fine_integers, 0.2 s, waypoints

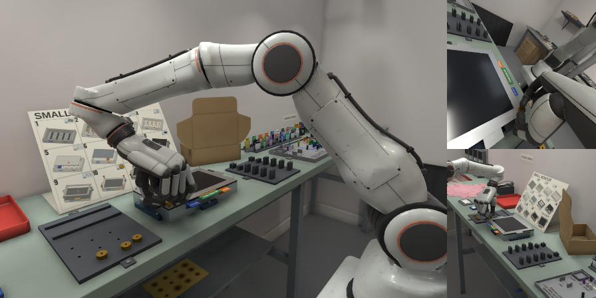R 518 189 40, -3 -5 -100, -80 -59 5, 4, tips 23 48 154, 26 83 157, 9 64 89, -15 61 79, -31 59 72. Base. Camera 11 531 339, 66 -71 -25, -73 -68 -2
51821,18896,4034,27547,-13888,-151,393,2350,4795,15414,2590,8279,15658,925,6357,8949,-1466,6060,7949,-3149,5916,7230,0,0,0

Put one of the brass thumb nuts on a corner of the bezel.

51821,18896,4034,25349,-17862,-482,253,2347,4787,15421,2585,8279,15661,923,6359,8939,-1471,6080,7941,-3014,5831,7375,-2,-29,-2
